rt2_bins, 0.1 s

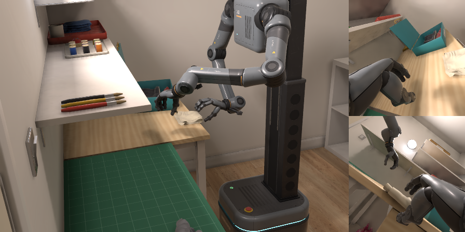R 338 -51 795, 85 8 -53, 52 6 85, 64, tips 16 7 123, 27 87 124, 6 87 125, -16 87 121. L 566 121 919, 12 -23 -97, -48 84 -26, 40, tips 17 -18 123, 26 -75 125, 6 -75 125, -15 -76 121. Base. Camera 957 1779 1581, -23 -90 -38, -96 27 -6

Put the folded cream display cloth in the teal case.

0 134 129 127 128 128 128 86 128 128 128 128 128 128 128 128 128 128 128 128 128 128 128 128 128 128 148 128 128 128 128 128 128 128 128 128 128 128 128 128 128 128
